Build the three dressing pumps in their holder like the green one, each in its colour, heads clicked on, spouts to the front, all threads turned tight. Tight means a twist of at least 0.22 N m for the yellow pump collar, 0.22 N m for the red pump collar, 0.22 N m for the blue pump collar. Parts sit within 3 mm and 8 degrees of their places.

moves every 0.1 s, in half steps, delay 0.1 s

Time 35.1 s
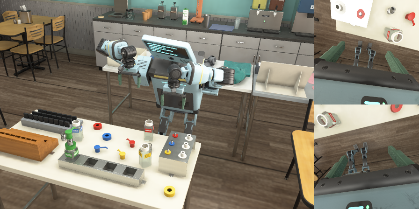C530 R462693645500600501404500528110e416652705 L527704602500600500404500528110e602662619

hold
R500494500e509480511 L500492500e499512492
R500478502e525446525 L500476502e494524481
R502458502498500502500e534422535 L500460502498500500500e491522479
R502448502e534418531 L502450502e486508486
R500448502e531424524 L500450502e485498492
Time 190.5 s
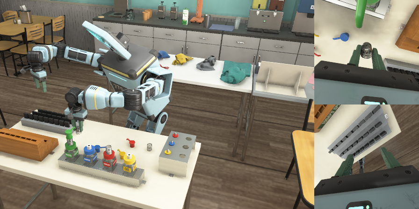C530 R323705647500600500425500566075e331665722 L400726570499600500404499527029e480673563

L561452435e558474489
L554452428
L546452423
L539458418
L531470417
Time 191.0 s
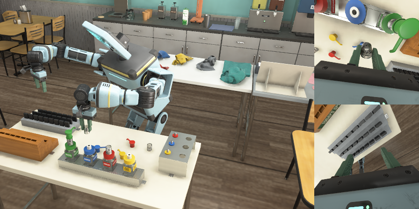C530 R323704647500600500425500566075e331665722 L414714553499600500404499527029e491668561

L520498424
L512524435
L505536458
L502532482
L501522496
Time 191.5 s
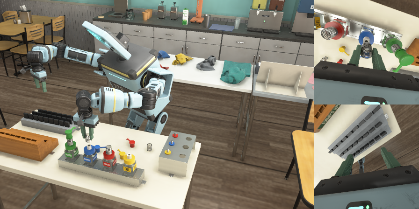C530 R323705647500600501425500566075e331665722 L420715535500600501404499527029e492670561

L500514500
hold
hold
hold
L500504500
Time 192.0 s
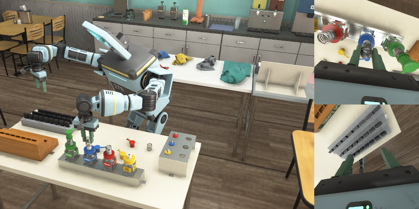C530 R323704647500600501425500566075e331665722 L420718534500600500404500527029e492672560

L500508500
L500514500
L500516500
L500520500
L500520500
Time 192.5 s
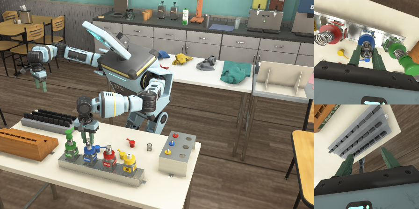C530 R323704647500600501425500566075e331665722 L420721534500600500404500527029e492673560

L500516500
L500512500
hold
hold
L500502500500500500519
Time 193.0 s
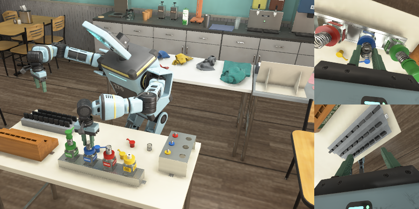C530 R323704647500600501425500566075e331665722 L420725534500600500404500527029e493675560

hold
hold
hold
L500498500
L500490500
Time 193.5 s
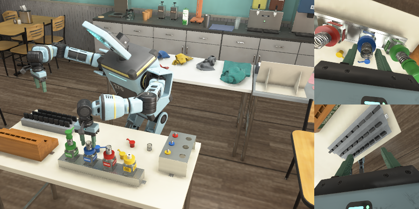C530 R323704647500600501425500566075e331665722 L420725534500600500404500527048e493675560

L500480500
L500464502
L500456502
L500462500
L500474500
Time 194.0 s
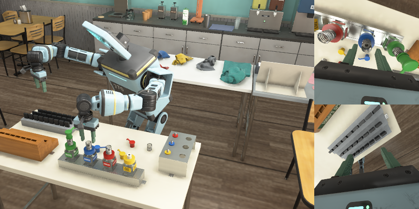C530 R323704647500600501425500566075e331665722 L420717534500600500404500527048e492672560

hold
L500498500
hold
hold
B500501502
B501503510
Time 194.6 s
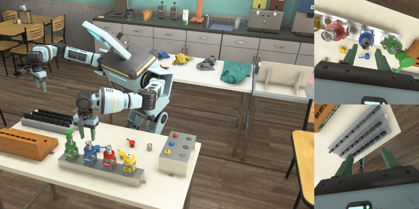C530 R323704647500600500425500566075e331665722 L420714534500600500404500527048e492671561

L500500498 B502505520
B502508531
B502511541
B503513549
B504515557
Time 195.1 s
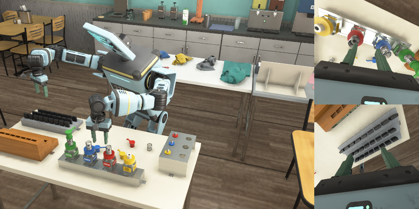C530 R334704624500600501417500556075e331665700 L444714525500600500401500514048e512671561

B504517565
B504519570
B505520573
B505521576
B504521579
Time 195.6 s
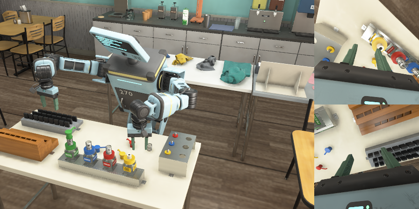C530 R360704587500600501406500534075e338665664 L491714517499600500400499490048e544671566

B504521578
B504520576
B504519572
B504518568
B504517562
